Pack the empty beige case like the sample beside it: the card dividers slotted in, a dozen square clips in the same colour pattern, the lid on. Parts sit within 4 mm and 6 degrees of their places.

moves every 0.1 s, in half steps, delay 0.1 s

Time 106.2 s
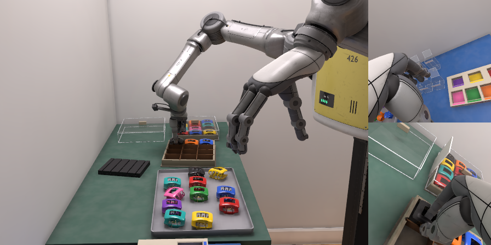C517 R488629614499600494508506600000t517538634i518561635m507549568r488546560e531516631 L534549392500600500594500535104t509510633i525388635m507387635r489387631e625540359

R502500500
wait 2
Rt501509498i501492498
Rt500503499i500497499
Rt500499500i500500499
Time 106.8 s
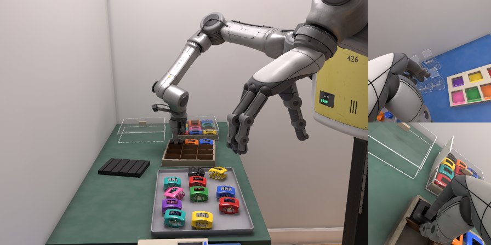C517 R488630614499600494508506600001t517538634i518562635m507549568r488546560e531517631 L534549392500600500594500535104t509510633i525388635m507387635r489387631e625540359

Ri500500499
Rt500499500i500501500
Ri500501500
Rt500497500i500503500
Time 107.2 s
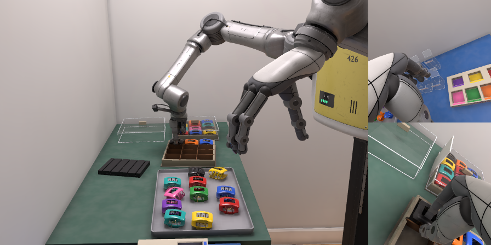C517 R488630614499600494508506600003t516537634i517563635m507549568r488546560e531517631 L534549392500600500594500535104t509510633i525388635m507387635r489387631e625540359

Rt500496500i500504500
Rm500500501r500500501
Rm500499505r500498505
Ri499501500m500499504r501499506
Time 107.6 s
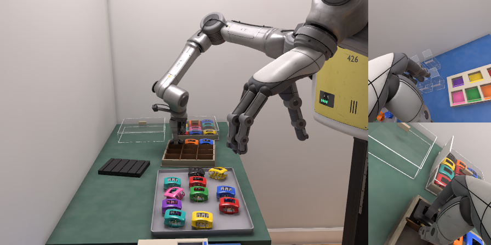C517 R488630614499600494508506600008t516533634i517567635m507549568r488546560e531517631 L534549392500600500594500535104t509510633i525388635m507387635r489387631e625540359

R502494500i499501500m500499508r501499506
R504490503m500500505r500499506
R503480507m500500505r500499505
R502468511t500502500i500498500m500500505r500499504
